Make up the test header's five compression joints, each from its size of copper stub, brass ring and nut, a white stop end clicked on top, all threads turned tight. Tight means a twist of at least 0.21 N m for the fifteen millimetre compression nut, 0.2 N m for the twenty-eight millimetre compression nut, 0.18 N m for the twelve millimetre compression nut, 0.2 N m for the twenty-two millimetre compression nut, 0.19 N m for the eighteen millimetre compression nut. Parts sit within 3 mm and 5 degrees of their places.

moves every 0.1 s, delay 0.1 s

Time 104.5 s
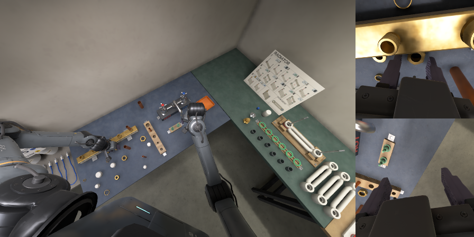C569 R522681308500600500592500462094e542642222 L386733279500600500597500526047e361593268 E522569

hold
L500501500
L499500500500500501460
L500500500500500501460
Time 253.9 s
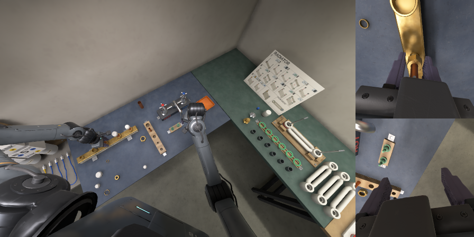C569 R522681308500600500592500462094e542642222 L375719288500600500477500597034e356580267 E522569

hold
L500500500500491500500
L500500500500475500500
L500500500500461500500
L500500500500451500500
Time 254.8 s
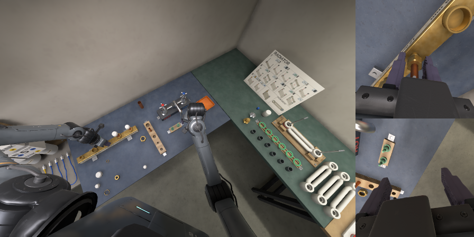C569 R522681308500600500592500462094e542642222 L375719288500600500407500536034e356580266 E522569

L500500500500444500500
L500500500500444500500
L500500500500444500500
L500500500500444500500
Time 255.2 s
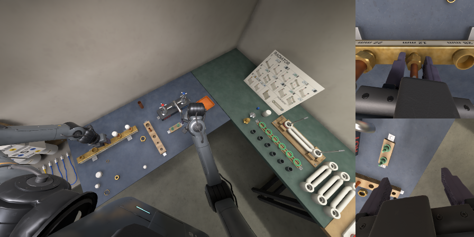C569 R522681308500600500592500462094e542642222 L375719288500600500411500454034e356580266 E522569

L500500500500444500500
L500500500500444500500
L500500500500444500500
L500500500500444500500
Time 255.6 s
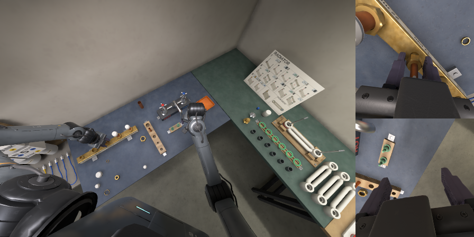C569 R522681308500600500592500462094e542642222 L375719288500600500477500403034e356580266 E522569

L500500500500444500500
L500500500500444500500
L500500500500444500500
L500500500500444500500
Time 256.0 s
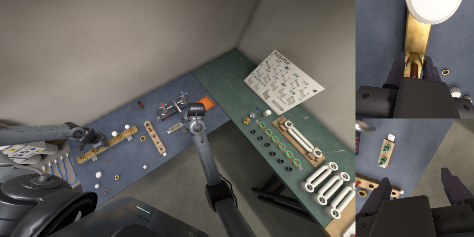C569 R522681308500600500592500462094e542642222 L375719288500600500558500418034e356580266 E522569

L500500500500444500500
L500500500500444500500
L500500500500444500500
L500500500500444500500
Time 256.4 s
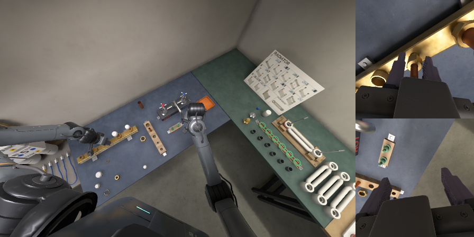C569 R522681308500600500592500462094e542642222 L375719288500600500599500490034e356580266 E522569

L500500500500449499500
L500500500500458499500
L499500500500472500466
L500500500500488500500
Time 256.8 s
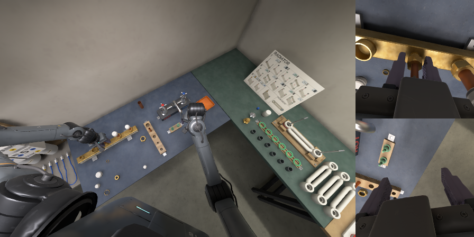C569 R522681308500600500592500462094e542642222 L375720288500600500580500561034e356580265 E522569

hold
hold
hold
hold
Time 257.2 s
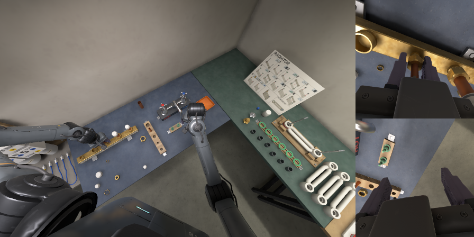C569 R522681308500600500592500462094e542642222 L375720288501600500573500569025e356580265 E522569

hold
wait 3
L500500500500516501500
L500500500500534501500
L500500500500546500500
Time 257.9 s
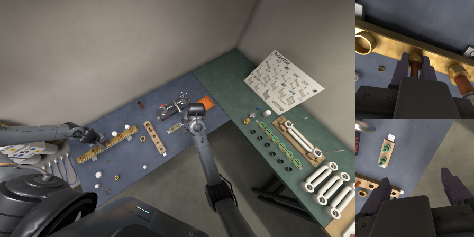C569 R522681308500600500592500462094e542642222 L375720288500600500579500561024e356580265 E522569

L500500500500552500500
L500500500500555500500
L500500500500556500500
L500500500500557500500
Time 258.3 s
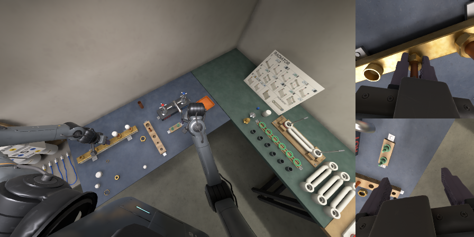C569 R522681308500600500592500462094e542642222 L375720288500600500600500491024e356580265 E522569

L500500500500556500500
L500500500500556500500
L500500500500556500500
L500500500500556500500
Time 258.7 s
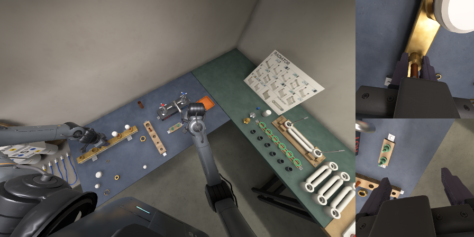C569 R522681308500600500592500462094e542642222 L375720288500600500558500419024e356580265 E522569

L500500500500556500500
L500500500500556500500
L500500500500556500500
L500500500500556500500
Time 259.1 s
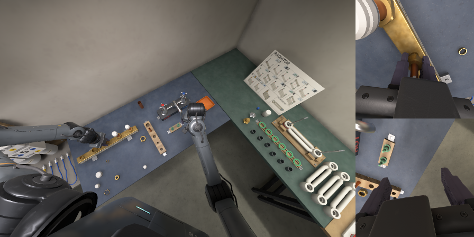C569 R522681308500600500592500462094e542642222 L375720288500600500477500403024e356580266 E522569

L500500500500556500500
L500500500500556500500
L500500500500556500500
L500500500500557500500
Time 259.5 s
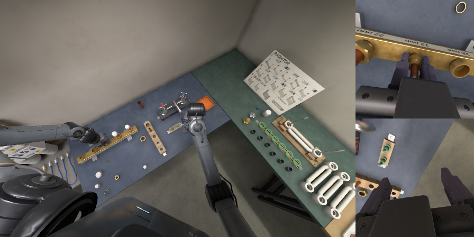C569 R522681308500600500592500462094e542642222 L375720288500600500412500453024e356580266 E522569

L500500500500556500500
L500500500500556500500
L500500500500556500500e501498503
L500500500500556500500
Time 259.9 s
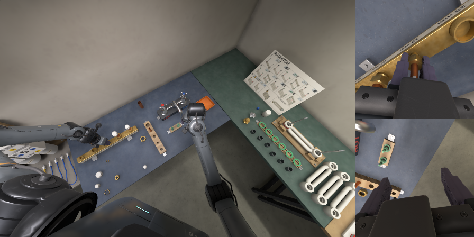C569 R522681308500600500592500462094e542642222 L375720288500600500406500535024e356580266 E522569

L500500500500555500500
L500500500500547500500
L500500500500536500500
L500500500500520500500
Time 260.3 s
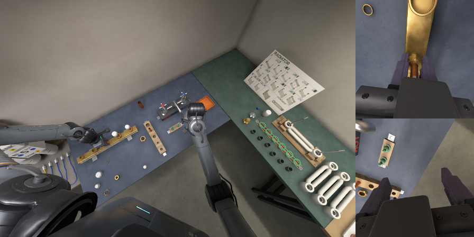C569 R522681308500600500592500462094e542642222 L375720288500600500460500591024e356580267 E522569

hold
L500500500500501500500
hold
L500500500500500500510
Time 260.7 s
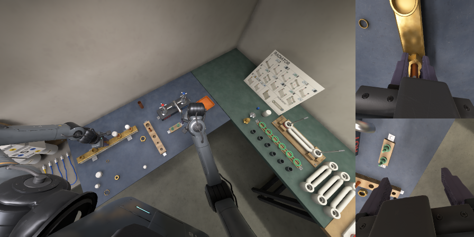C569 R522681308500600500592500462094e542642222 L375720288500600500477500597024e356580267 E522569

hold
hold
hold
L500500500500497500500
L500500500500483500500
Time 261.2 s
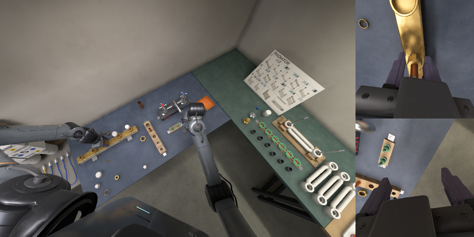C569 R522681308500600500592500462094e542642222 L375720288500600500477500597034e356580267 E522569

L500500500500467500500
L499500500500455500500
L499500499500447500500
L500500500500444500500
